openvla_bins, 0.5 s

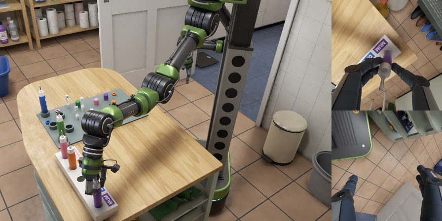R 73 -215 2069, -42 70 57, -90 -41 -16, 126, tips 0 -75 146, 12 74 147, -12 74 147. L -229 253 1072, -4 76 65, -23 62 -75, 18, tips 0 17 145, 12 -18 147, -12 -18 147. Base. Camera 1806, 6 -80 -59

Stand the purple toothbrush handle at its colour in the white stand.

128 128 128 128 128 128 255 128 128 128 128 128 128 128 128 128 127 134 132 128 128 128 5 128 128 128 128 128 128 128 128 128 128 128 128
